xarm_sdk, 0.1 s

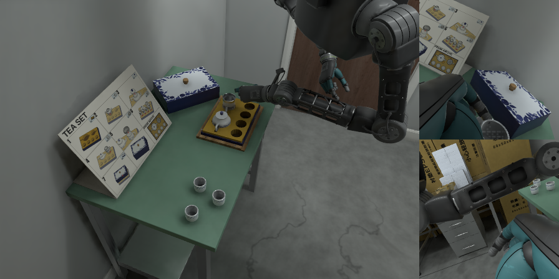R -68 66 172, -27 75 -60, 94 34 0, 39, tips 15 10 124, 15 84 126, 6 44 74, -10 40 66. L 254 -140 142, -19 -80 -56, -97 23 0, 24, tips 15 -19 125, 15 -72 125, 6 -45 63, -10 -42 56. Base. Camera 810 802 970, -27 -64 -72, -92 40 0
right.set_servo_cartesian([-68.1, 65.8, 172.2, -179.7, -52.8, 109.8])
right.set_gripper_position(345)
right.move_thumb(15.1, 9.8, 124.2)
right.move_index(15.1, 84.1, 125.6)
right.move_middle(6.1, 43.5, 74.0)
right.move_ring(-10.2, 40.4, 65.7)
left.set_servo_cartesian([253.9, -139.8, 142.3, 179.9, -55.7, -103.2])
left.set_gripper_position(211)
left.move_thumb(14.7, -19.3, 124.5)
left.move_index(15.4, -71.5, 125.3)
left.move_middle(6.3, -44.7, 62.9)
left.move_ring(-10.0, -42.5, 56.1)
base.move(0.0, 0.0, 0.0)

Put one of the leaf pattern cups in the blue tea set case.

right.set_servo_cartesian([-67.8, 65.9, 172.2, -179.8, -52.7, 109.8])
right.move_thumb(15.1, 9.9, 124.2)
right.move_index(15.2, 83.9, 125.6)
right.move_middle(6.1, 43.6, 73.8)
right.move_ring(-10.2, 40.2, 65.3)
left.set_servo_cartesian([224.1, -140.2, 113.4, 179.7, -56.2, -104.1])
left.set_gripper_position(78)
left.move_thumb(15.9, -37.5, 120.3)
left.move_index(17.3, -54.6, 121.3)
left.move_middle(6.3, -44.8, 62.8)
left.move_ring(-9.9, -42.5, 56.0)
base.move(-0.1, -0.2, 0.0)
